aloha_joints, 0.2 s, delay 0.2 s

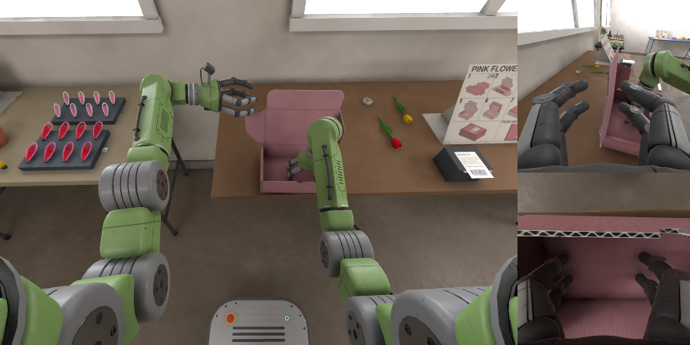R joints -2 6 38 67 46 -129 -43, 575 -176 779, 14 1 -99, -3 100 1, 101, tips 19 -58 146, 18 59 146, -18 58 146, -18 -58 146. L joints 7 27 63 5 111 -105 40, 675 26 1039, 19 -96 -21, -98 -20 2, 45, tips 18 31 146, 18 -31 147, -18 -31 147, -18 31 146. Torso joints 629. Base. Head 0 55. Camera 102 1 1465, 57 0 -82, 0 -100 0
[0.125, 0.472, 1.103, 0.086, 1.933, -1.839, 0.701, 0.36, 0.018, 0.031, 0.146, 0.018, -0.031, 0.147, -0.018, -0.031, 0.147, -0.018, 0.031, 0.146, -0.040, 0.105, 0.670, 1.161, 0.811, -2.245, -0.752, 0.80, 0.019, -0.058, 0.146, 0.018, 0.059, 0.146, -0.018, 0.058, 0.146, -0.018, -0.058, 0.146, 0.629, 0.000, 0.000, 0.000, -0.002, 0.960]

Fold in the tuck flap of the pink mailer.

[0.098, 0.523, 1.031, 0.107, 1.937, -1.847, 0.714, 0.26, 0.018, 0.029, 0.146, 0.018, -0.028, 0.147, -0.018, -0.028, 0.147, -0.018, 0.029, 0.146, -0.048, 0.096, 0.658, 1.160, 0.770, -2.204, -0.767, 0.68, 0.019, -0.055, 0.147, 0.018, 0.053, 0.148, -0.018, 0.058, 0.146, -0.018, -0.058, 0.146, 0.627, 0.000, 0.000, 0.001, -0.002, 0.960]
